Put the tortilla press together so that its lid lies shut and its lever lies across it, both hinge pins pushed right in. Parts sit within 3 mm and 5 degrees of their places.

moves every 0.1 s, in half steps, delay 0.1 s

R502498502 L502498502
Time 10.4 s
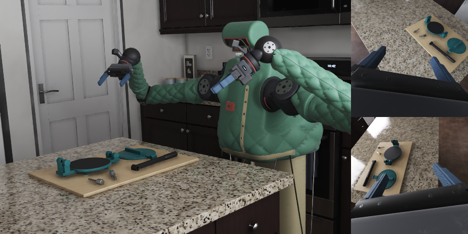C510 R422555778459551425412498547110e453589929 L527548623418557495502513599110e675588613

B497499506
B491497521
B484494539
L509494504 B478491552
B476490556
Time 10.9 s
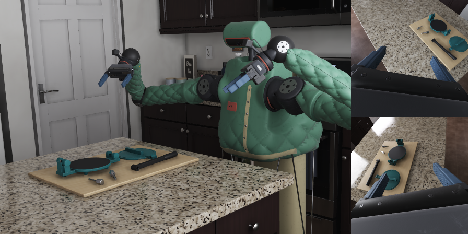C510 R426555769465551422408498540110e447589924 L542548622419557489495513599110e687588620

B478491550
B484494537
B492497520
hold
hold
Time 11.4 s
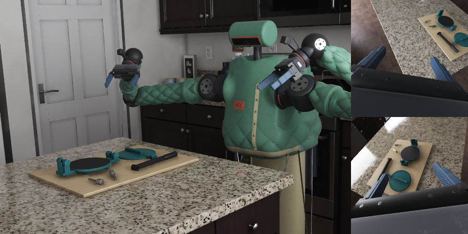C510 R435555756475551418404498528110e435588910 L569547624421557478483513598110e715588644

hold
hold
hold
hold
hold
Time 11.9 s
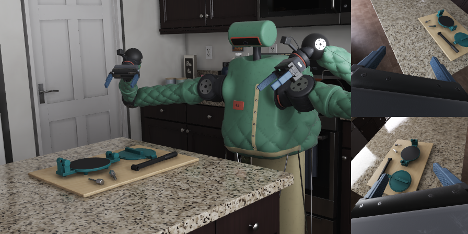C510 R435555755475551418404498528110e434589909 L569547624421557478482513598110e716588644

hold
hold
hold
L502498502
L498500502
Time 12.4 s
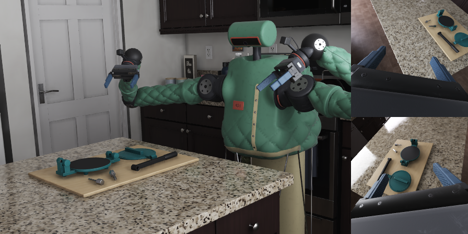C510 R434555755475551418404498528110e434589909 L569548624421557478482513598110e715588644

L491504502502502500500
L483508505504506503500e476518487
L473512504504508503500e475518484
L464516507505508505500e461526480
L453518509507510506500e454528476
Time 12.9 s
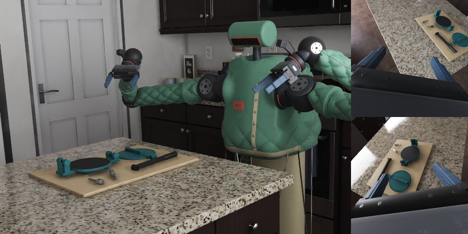C510 R434555755475551418404498528110e434589909 L564550624419556483486510598110e712590642

L444522513507514506500e447532472
L434524515507516506500e439530469
L426530521509516506500e431536469
L417528528509518506500e421534467
L407530536509520506500e415530466
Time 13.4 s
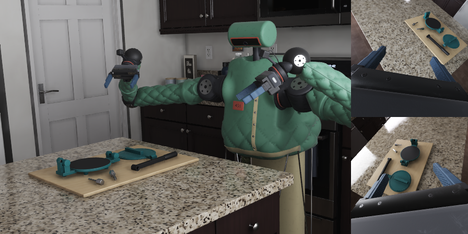C510 R434555755475551418404498528110e434589909 L547557628415553497498503600110e700597636

L401530543507522506500e409528465
L393530553507524506500e401526465
L389528563507524506500e392522467
L385530572507524504500e388514468
L385530580505524503500e385508472
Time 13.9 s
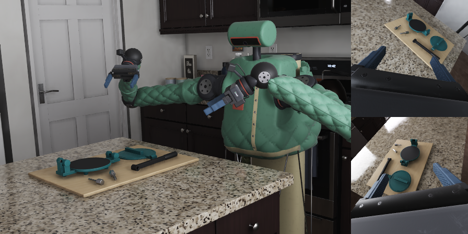C510 R434555755475551418404498528110e434589909 L519565641415549518519496598110e677603627

L385528588504526503500e385500474
L388530595504526503500e380496479
L391530600502526500500e381488481
L394532609500526500500e376486486
L401532614498524500500e377476491
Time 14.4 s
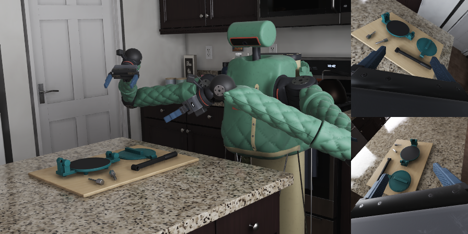C510 R434555756475551418404498528110e434589909 L490574664421548539541493591110e648602621

L409534614498522500500e384476496
L420536610496522497500e390470499
L429538604495520497500e397470503
L438538601495520497500e398464507
L445538597493518496500e404464511
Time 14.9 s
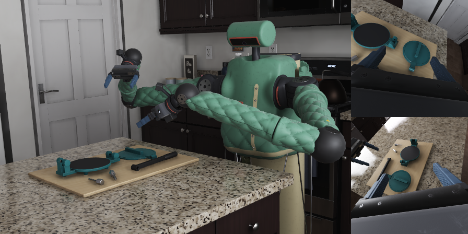C510 R434555756475551418404498528110e434589909 L467584693431551552558495582110e619594620

L453536590493516496500e412464512
L460536582493514496500e417468515
L467534571493512496500e427470515
L473532560492512498500e440474514
L479528553494510499500e448476514
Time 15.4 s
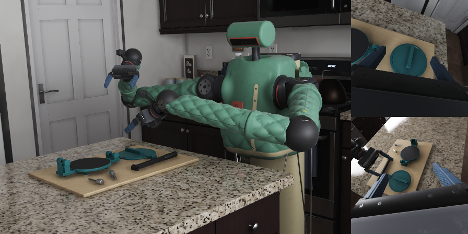C510 R434555756475551418404498528110e434588909 L455594714440557557568498573110e599584622

L485526542494508499500e454480513
L489518532494506499500e461486512
L493514523e471496510
L497504514498502500500e476498509
L503500507
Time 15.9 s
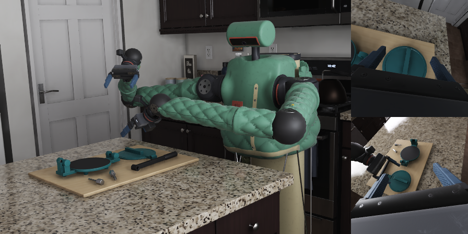C510 R434555756475551418404498528110e434588909 L451600723444560558572500569110e590578625

hold
hold
hold
hold
hold
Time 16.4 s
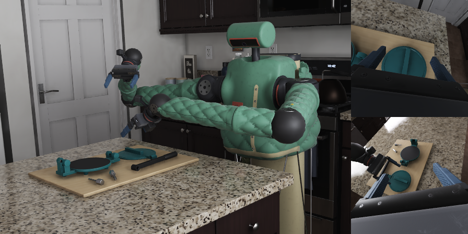C510 R434555756475551418404498528110e434587910 L451600723445560558572500569110e589578625

hold
L506494499
hold
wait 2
L502518502500500500460
L504538503500500498460
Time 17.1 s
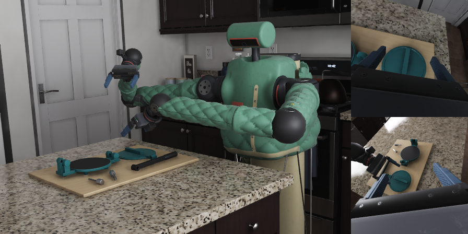C510 R434555756475551418404498528110e434587910 L452600723445560558572500569110e589578625

L504548503500500498460
L504546501500500500460
L504548501500500500466
L504548501
L502542500
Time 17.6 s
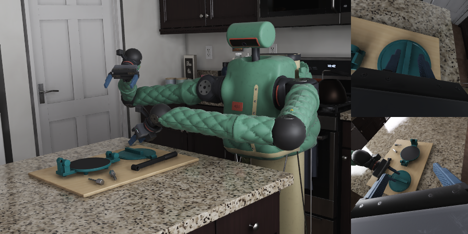C510 R434555756475551418404498528110e434587910 L452612723445560558572499569038e590584625

L502536500e497526505
L502520500e495516505
L504504501e495506503
Le493504503
L504496501500500500462
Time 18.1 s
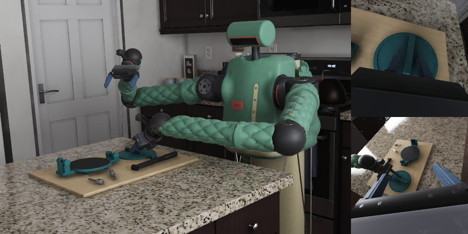C510 R434555756475551418404498528110e434588909 L452620723445560558572499569038e590588626

L502496500
hold
hold
hold
hold
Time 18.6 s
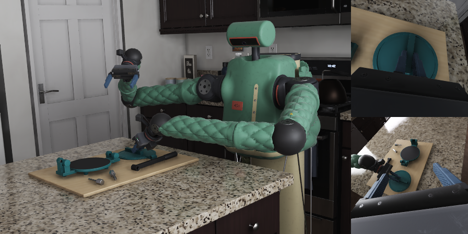C510 R434555756475551418404498528110e434588909 L452619723445561558572499569016e590588626

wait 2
L504466501
L502432498
L495398493
L492390482502496502500
L481408472502482502500
L473436462500468502500e498442498
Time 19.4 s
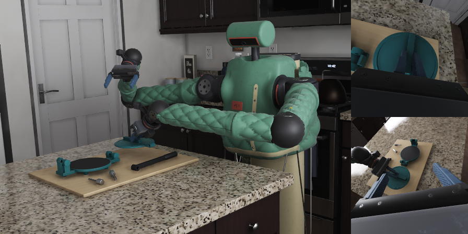C510 R434555756475551418404498528110e434588909 L450604722445561557572499570016e589580625

L468464459500462502500e494448501
L468478457502462502500e493460503
L468488459502462502500
L470490459500460502500
L472488459500460500500
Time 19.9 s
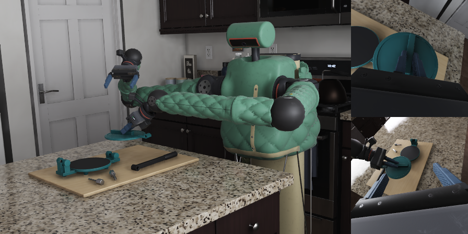C510 R434556756475551418404498528110e434588910 L441597711430560537546499589016e588567625

L473494462500460500500
L471492463502462502500
L471492463502462502500
L473492462500460500500
L473494464500460500500
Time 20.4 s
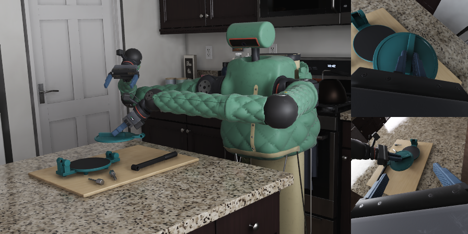C510 R434555756475551418404498528110e434587910 L433596701421561511513499599016e583566627

L472492466500460502500e453508521
Re500500500 L471492463500460502500e451506520
L473490464500462502500e452500525
L473496464500462502500e450510526
L469488461500460502500e444504531
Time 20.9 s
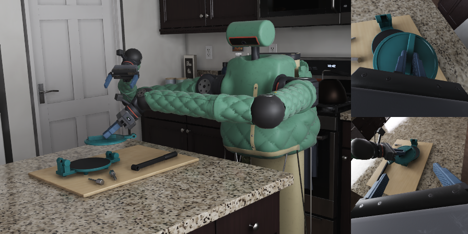C510 R434556756475551418404498528110e434588909 L425597692423561483478499598016e573566632

L469492461500460502500e442500533
Re500500502 L469500461500460502500e440506534
L466496458500460502500e439504538
Re500498502 L470512459500460500500e437514538
L471520461500462502500e440518541
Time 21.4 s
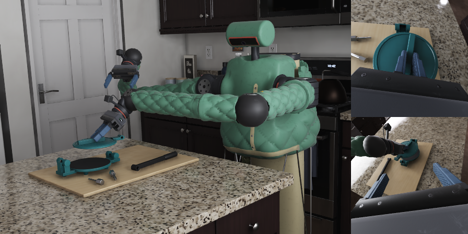C510 R434556756475551418404498528110e434588909 L416597681433561457445499584016e561566639

Re500498502 L483536476498474502500e457528532
L494534491e476526517
L504524499e486524509
L506502501500500502500e490510508
Le488506508
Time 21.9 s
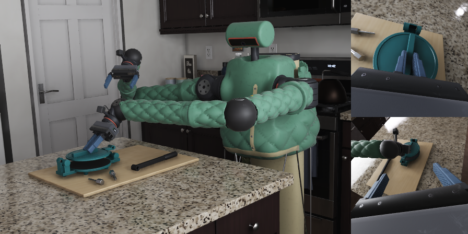C510 R434555756475551418404498528110e434587909 L411606676443561445431500572016e554570644

hold
hold
L504496503
L505500503
L505498503
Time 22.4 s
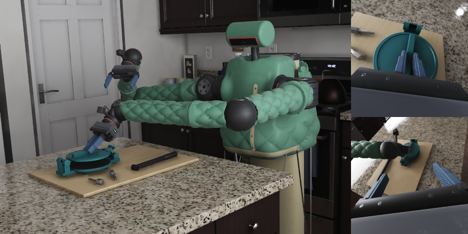C510 R434555756475551418404498528110e434588909 L411607676443561445431499572016e554570644

hold
hold
hold
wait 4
L504498501
L502506498
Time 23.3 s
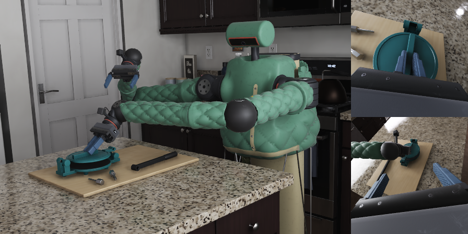C510 R434555756475551418404498528110e434588909 L411608676443561445431499572016e554571644

L502512498
L502512500
L504508503
L505504503
L506500501
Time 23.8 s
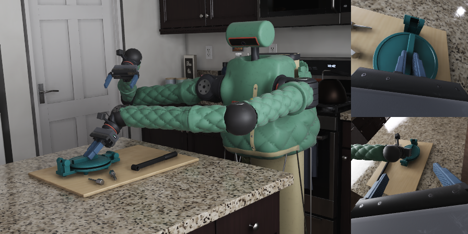C510 R434555756475551418404498528110e434588909 L411612676442561445431499572016e554573644

L506500501
L504498501
hold
hold
L504500501500500500515
hold
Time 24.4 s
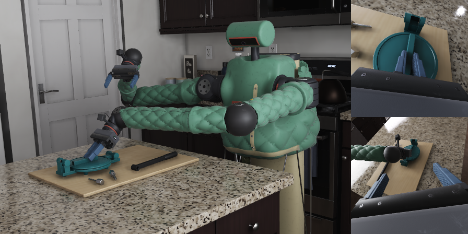C510 R434555756475551418404498528110e434588909 L411613676442561445431500572016e554574644

hold
hold
hold
hold
L502496500
hold
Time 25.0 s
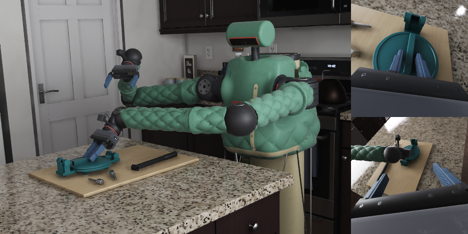C510 R434555756475551418404498528110e434587909 L411614676443561445431500572031e554575644

hold
L504468501
L508440502500498500505e493470505
L523420505
L545420509
L573440511500498502500
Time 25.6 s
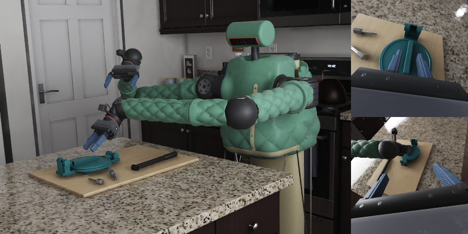C510 R434555756475551418404498528110e434588909 L413602676443561444430500572036e554569644

L593460515500496502500
L603482517500494500500
L602494519e542496474
L604500520498496500500e544494474
L606498520498494500500
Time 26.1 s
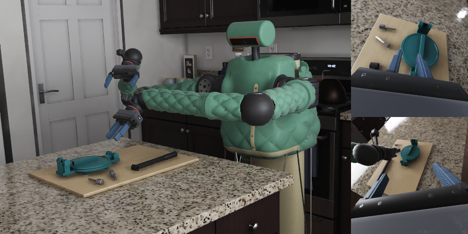C510 R434555756475551418404498528110e434588909 L437596681444560443428499570036e566564636

L604498520498494500500
L606498520500494500500
L606502520500494500500
L602508519
L590526517498496500500e536498483
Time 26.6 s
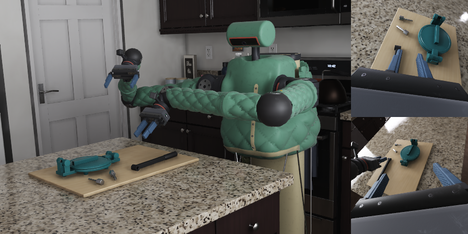C510 R434555756475551418404498528110e434588909 L463596686446559440425500566036e579564629

L571544513498496500495e522476492
L543554509e506486499
L520554504500498498500e498518500
L506536499e493524503
hold
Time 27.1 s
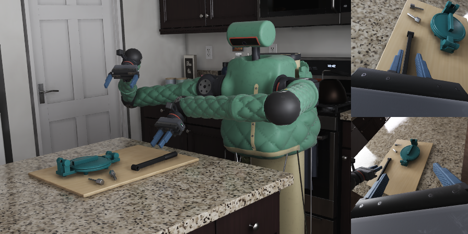C510 R434555756475551418404498528110e434588909 L475608688448559438424501565031e585563627

hold
hold
hold
hold
L502498500
hold
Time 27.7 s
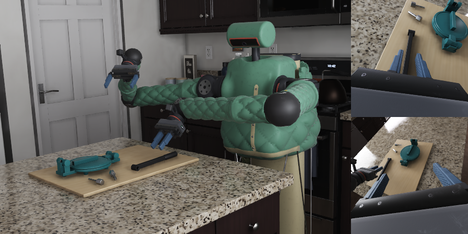C510 R434555756475551418404498528110e434588909 L475609688448559438424501565031e585564627

hold
L504524501500500500505
L504550501
L504558501
L504544501e494526501
L504524501
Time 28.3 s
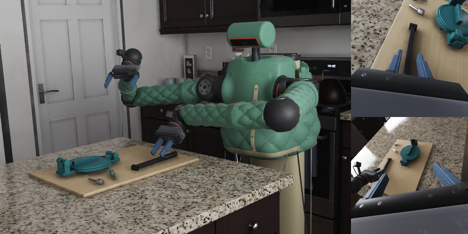C510 R434555756475551418404498528110e434587910 L475617688448559438424501565036e585569627

hold
L504498501502502500500
L502498500502502500464
hold
hold
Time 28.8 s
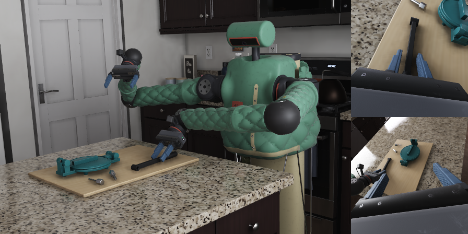C510 R434555756475551418404498528110e434588909 L476620688447559439424500565036e585571626

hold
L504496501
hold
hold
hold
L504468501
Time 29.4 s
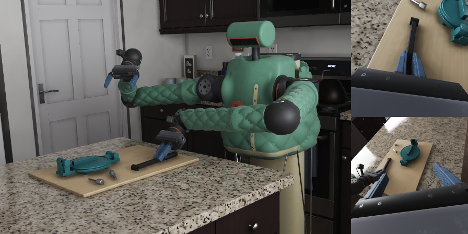C510 R434555756475551418404498528110e434588909 L475620688447559439424500565014e585571626

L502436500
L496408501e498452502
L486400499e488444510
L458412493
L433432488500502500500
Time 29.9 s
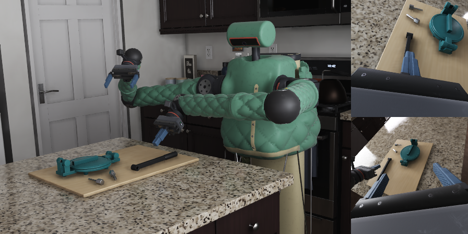C510 R434555756475551418404498528110e434588909 L473603688447559439424500565000e585562627

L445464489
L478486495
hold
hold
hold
